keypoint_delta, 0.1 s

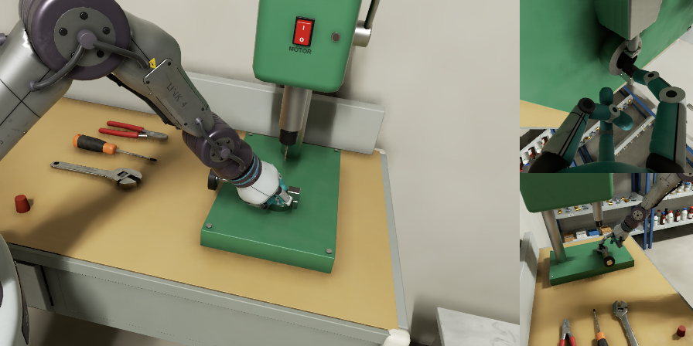R 88 463 584, 55 75 36, 68 -66 33, 37, tips 0 23 86, 37 21 123, 8 -5 107. Camera 539, 6 56 82, 99 -11 0

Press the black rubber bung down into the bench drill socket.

R493490478500503495507497496t500500500i500500500m500500501
